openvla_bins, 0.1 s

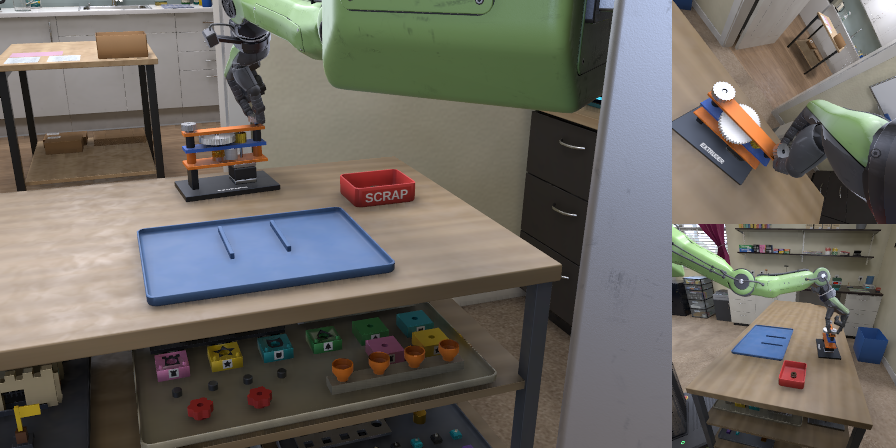R -144 -193 1230, 28 89 37, -49 -20 85, 10, tips 15 29 124, 15 65 125, 7 44 67, -10 41 59. Base. Camera 1245, -1 -93 -36

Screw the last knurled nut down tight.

129 128 128 124 154 156 0 128 129 128 128 128 128 128 128 128 128 129 127 128 128 128
